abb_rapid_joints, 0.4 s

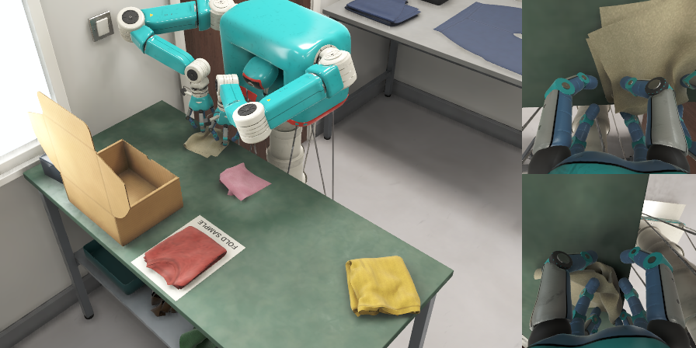R joints 83 51 -100 142 -116 69 153, 258 -157 32, 5 6 -100, -77 63 0, 42, tips 0 -28 123, 28 0 123, 0 28 123, -28 0 123. L joints 82 11 -86 114 -111 83 80, 249 -42 31, 8 -5 -100, 75 -65 9, 42, tips 0 28 123, 28 0 123, 0 -28 123, -28 0 123. Torso joints 417. Base. Camera 1237 1293 1257, -50 -58 -64, -74 67 -3
T_ROB_R: MoveAbsJ [83.2,50.6,-99.7,142.3,-116.5,68.8,152.6], vmax, fine, tool0;
T_ROB_R: g_MoveTo 42.5;
T_ROB_R: Set_thumb [0.0,-27.9,123.0];
T_ROB_R: Set_index [27.6,0.0,123.3];
T_ROB_R: Set_middle [0.0,28.0,123.4];
T_ROB_R: Set_ring [-27.7,0.0,123.3];
T_ROB_L: MoveAbsJ [82.2,11.1,-86.1,114.4,-110.9,83.4,79.8], vmax, fine, tool0;
T_ROB_L: g_MoveTo 41.7;
T_ROB_L: Set_thumb [0.0,27.6,123.1];
T_ROB_L: Set_index [27.9,0.0,123.4];
T_ROB_L: Set_middle [0.0,-27.5,123.1];
T_ROB_L: Set_ring [-28.0,0.0,123.2];
Set_torso [417.0];
Set_base [0.0,0.0,0.0];

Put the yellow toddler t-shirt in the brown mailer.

T_ROB_R: MoveAbsJ [83.5,51.6,-99.5,142.9,-116.0,68.2,152.1], vmax, fine, tool0;
T_ROB_R: Set_thumb [0.0,-28.2,122.6];
T_ROB_R: Set_index [27.7,0.0,122.7];
T_ROB_R: Set_middle [0.0,28.4,123.4];
T_ROB_R: Set_ring [-27.3,0.0,123.3];
T_ROB_L: MoveAbsJ [82.4,11.6,-85.7,115.1,-110.5,83.7,79.9], vmax, fine, tool0;
T_ROB_L: g_MoveTo 41.9;
T_ROB_L: Set_thumb [0.0,28.4,122.9];
T_ROB_L: Set_index [28.5,0.0,123.0];
T_ROB_L: Set_middle [0.0,-27.7,123.1];
T_ROB_L: Set_ring [-28.4,0.0,123.3];
